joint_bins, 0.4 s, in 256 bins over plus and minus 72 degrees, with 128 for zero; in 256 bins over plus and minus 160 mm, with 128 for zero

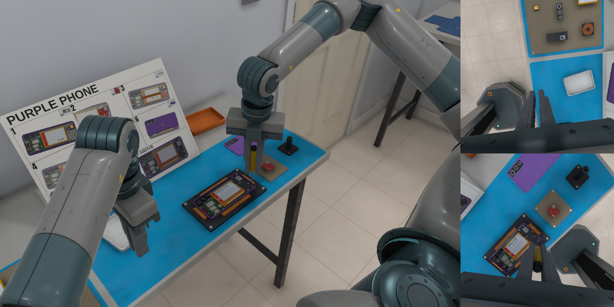R joints 117 10 -106 106 -67 74 -35, 496 46 938, 0 0 -100, -82 -57 0, 14. L joints 104 69 -83 119 -76 104 -38, 476 391 976, 0 0 -100, 100 0 0, 9. Torso joints 583. Base. Camera 83 537 1545, 53 -53 -66, -70 -71 0

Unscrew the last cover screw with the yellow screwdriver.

138 123 116 127 139 116 205 0 128 128 128 128 128 128 128 19 129 128 128 128
